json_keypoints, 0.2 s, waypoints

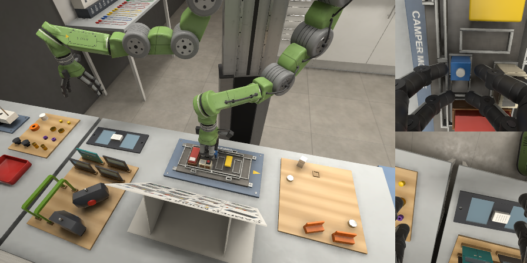R 80 -754 203, 0 0 -100, 0 100 0, 126, tips 18 -74 147, 18 74 147, -18 74 147, -18 -74 147. L 319 -200 55, 1 2 -100, 96 -27 1, 29, tips 18 22 147, 18 -23 146, -18 -15 147, -18 13 146. Base. Camera 853 -200 776, -67 -5 -74, -1 100 -6
{"right": {"points": [80.4, -753.2, 323.2, 80.5, -826.8, 203.5, 80.5, -680.7, 202.9], "thumb": [18.4, -73.8, 146.7], "index": [18.4, 73.7, 146.7], "middle": [-18.4, 73.7, 146.7], "ring": [-18.4, -73.7, 146.7]}, "left": {"points": [317.9, -202.5, 174.5, 342.9, -206.9, 54.7, 295.6, -193.8, 54.4], "thumb": [18.4, 22.2, 146.7], "index": [18.4, -22.8, 146.5], "middle": [-18.4, -14.7, 146.5], "ring": [-18.4, 12.8, 146.3]}, "base": [0.0, 0.0, 0.000]}

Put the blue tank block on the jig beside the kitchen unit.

{"right": {"points": [80.3, -753.2, 323.2, 80.4, -826.9, 203.5, 80.4, -680.8, 202.8], "index": [18.4, 73.6, 146.7], "middle": [-18.4, 73.6, 146.7]}, "left": {"points": [320.3, -190.0, 191.8, 348.5, -196.4, 71.8, 292.7, -180.0, 71.9], "thumb": [18.4, 26.2, 146.7], "index": [18.4, -30.8, 146.5], "middle": [-18.4, -23.7, 146.5], "ring": [-18.4, 23.8, 146.3]}, "base": [0.0, 0.1, 0.000]}
